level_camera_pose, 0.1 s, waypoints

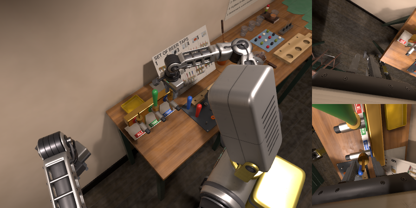R 54 856 652, 0 100 0, -65 0 76, 44. L -266 699 215, 0 100 0, 59 0 81, 26. Base. Camera 1052, -2 82 57, 100 3 0
R514714413500600500435500576044 L434675304500600500559500581026 B500500500

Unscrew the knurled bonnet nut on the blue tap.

R513715412500600500436500577044
